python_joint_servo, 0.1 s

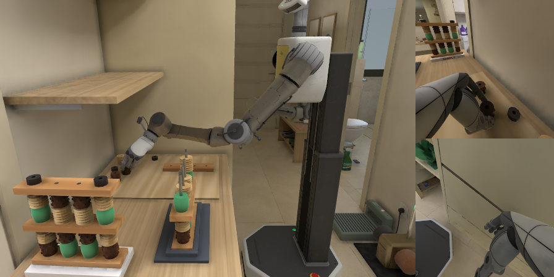R joints -34 17 -26 140 -3 -88 20, 223 -247 842, -38 0 -93, 93 2 -38, 104, tips 9 -10 133, 25 112 135, 7 113 135, -11 113 131. L joints 38 13 -22 62 -17 -73 119, 814 280 925, 52 -15 -84, -22 -97 3, 18, tips 15 -26 134, 17 -73 136, 7 -48 72, -11 -44 64. Torso joints 857. Base. Camera 446 1361 1400, 2 -95 -31, -100 -2 -1
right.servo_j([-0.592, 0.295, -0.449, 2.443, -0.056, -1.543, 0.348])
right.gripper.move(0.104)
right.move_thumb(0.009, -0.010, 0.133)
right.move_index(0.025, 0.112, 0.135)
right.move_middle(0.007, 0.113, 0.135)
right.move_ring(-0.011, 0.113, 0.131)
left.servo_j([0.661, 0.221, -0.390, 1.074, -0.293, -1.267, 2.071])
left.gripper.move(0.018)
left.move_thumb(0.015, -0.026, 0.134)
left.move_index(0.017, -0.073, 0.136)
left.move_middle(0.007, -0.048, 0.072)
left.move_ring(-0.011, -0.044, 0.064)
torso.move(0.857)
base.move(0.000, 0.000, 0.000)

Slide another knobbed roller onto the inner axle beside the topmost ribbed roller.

left.gripper.move(0.003)
left.move_thumb(0.017, -0.053, 0.126)
left.move_index(0.020, -0.048, 0.127)
left.move_middle(0.007, -0.048, 0.069)
left.move_ring(-0.011, -0.045, 0.062)
